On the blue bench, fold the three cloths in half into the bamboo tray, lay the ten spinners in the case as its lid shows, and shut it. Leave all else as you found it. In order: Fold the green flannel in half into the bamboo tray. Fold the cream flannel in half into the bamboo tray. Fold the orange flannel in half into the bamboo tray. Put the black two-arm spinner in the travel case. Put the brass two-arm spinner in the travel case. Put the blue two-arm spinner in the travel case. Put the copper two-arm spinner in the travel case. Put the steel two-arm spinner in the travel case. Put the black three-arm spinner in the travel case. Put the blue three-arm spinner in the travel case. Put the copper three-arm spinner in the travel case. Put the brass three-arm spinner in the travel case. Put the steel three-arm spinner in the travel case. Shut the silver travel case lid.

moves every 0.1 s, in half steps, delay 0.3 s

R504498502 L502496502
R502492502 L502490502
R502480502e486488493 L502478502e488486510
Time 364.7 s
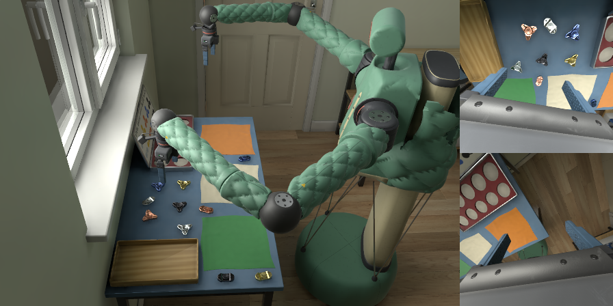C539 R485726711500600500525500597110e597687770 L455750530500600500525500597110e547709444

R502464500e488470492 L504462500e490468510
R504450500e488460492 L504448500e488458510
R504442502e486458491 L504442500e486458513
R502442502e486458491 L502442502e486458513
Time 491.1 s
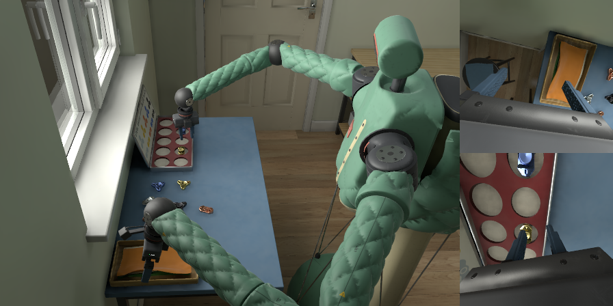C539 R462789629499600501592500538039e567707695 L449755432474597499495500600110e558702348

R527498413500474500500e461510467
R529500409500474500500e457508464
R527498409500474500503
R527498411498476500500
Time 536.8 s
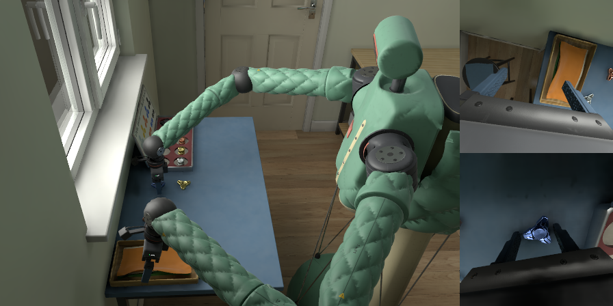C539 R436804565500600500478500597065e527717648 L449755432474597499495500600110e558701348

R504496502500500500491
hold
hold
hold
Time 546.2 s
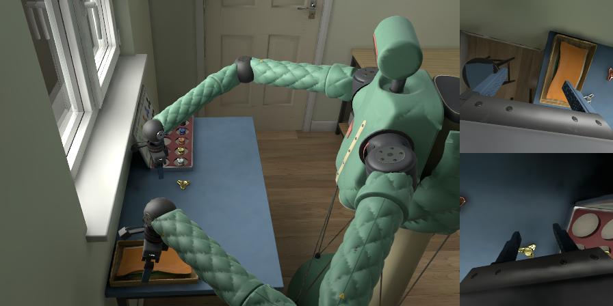C539 R436789569500600500463500593064e529708655 L449755432474597499495500600110e558702348

R490498406500506500500e463516409
R491498412500506502500e467514413
R495500414500504502500e473514417
R495502424500504500500e477516419
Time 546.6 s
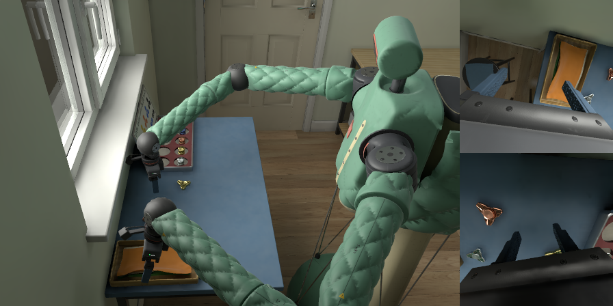C539 R433789547500600500468500595064e520710637 L449755432474597499495500600110e558702348

R498506436500504500500e481518427
R500508454e486518440
R501506468e492514456
R501502484
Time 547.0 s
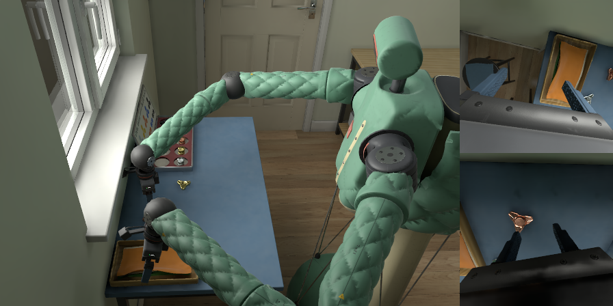C539 R432791530500600501471499596064e516711623 L449755432474597499495500600110e558701348

R502500494
hold
R502496502
hold
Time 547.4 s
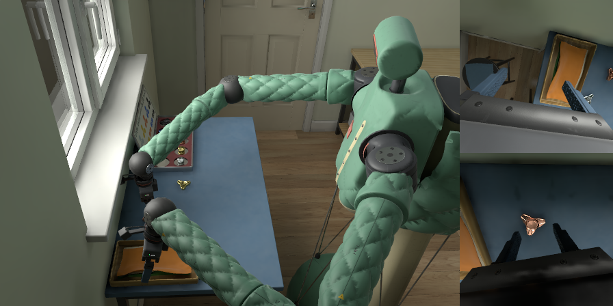C539 R432792525500600501471499596064e515712619 L449755432474597499495500600110e558701348

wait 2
R502504500
R502512500498498500500
R504524498498496500500
R504532500498496500500
R504536500500496500500
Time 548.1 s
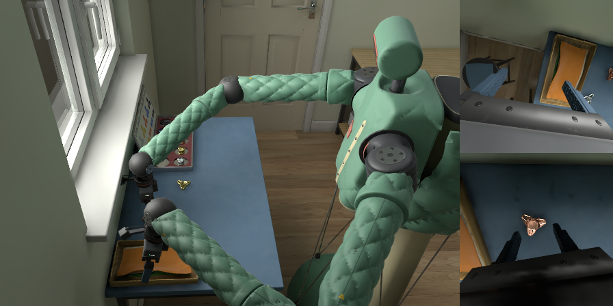C539 R432793525500600501471499596064e515712619 L449755432474597499495500600110e558701348

R502532500
R502522500
R504512502
R504504502
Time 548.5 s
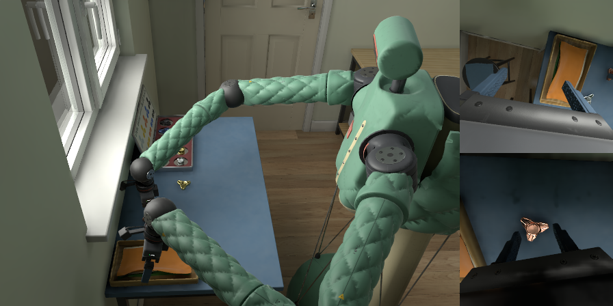C539 R432800525500600500468500595064e515717618 L449755432474597499495500600110e558702348

hold
hold
R502496500500500500492
hold
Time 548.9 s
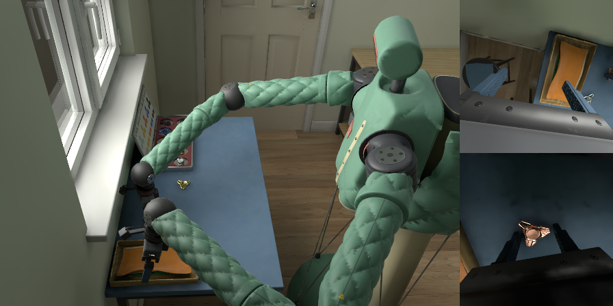C539 R432804525500600500468500595064e515719617 L449755432474597499495500600110e558701348

hold
hold
R502496502498500500491
hold
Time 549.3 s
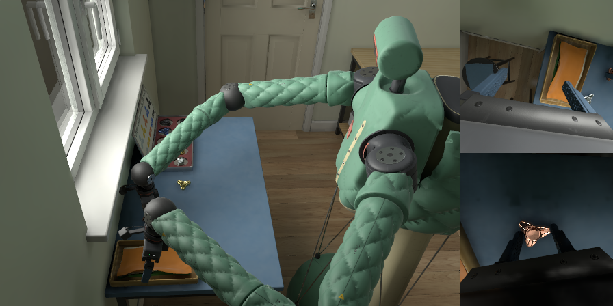C539 R432804524500600500468500595056e515719617 L449755432474597499495500600110e558701348

hold
R502498502500500502490
hold
hold
